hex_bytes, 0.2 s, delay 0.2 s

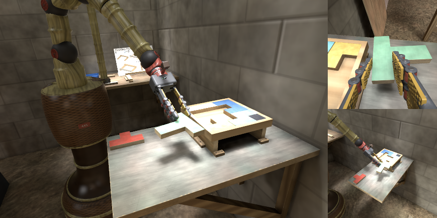R 41 276 589, 38 59 -71, -88 0 -48, 43. Camera 411, -2 40 92, 100 6 0

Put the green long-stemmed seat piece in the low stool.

82C67C7D4A7E71F5FABFC
